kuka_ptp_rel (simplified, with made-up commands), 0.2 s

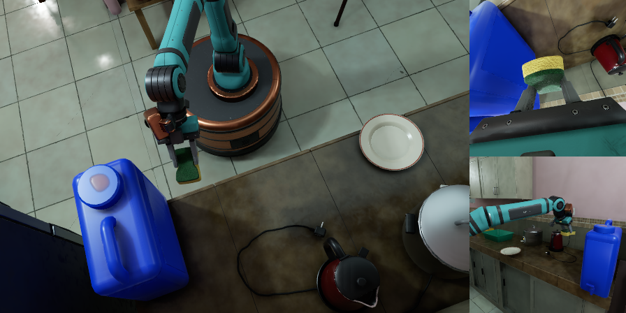R joints 71 2 77 10 64 -15, 333 -682 1197, 34 -51 -79, 84 55 0, 45. Camera 722 -937 2208, -25 29 -92, 90 43 -10

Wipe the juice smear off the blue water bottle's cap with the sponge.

PTP_REL {A1 2.30, A2 2.34, A3 -7.27, A4 1.53, A5 5.13, A6 -1.85}
GRIP(43.9)
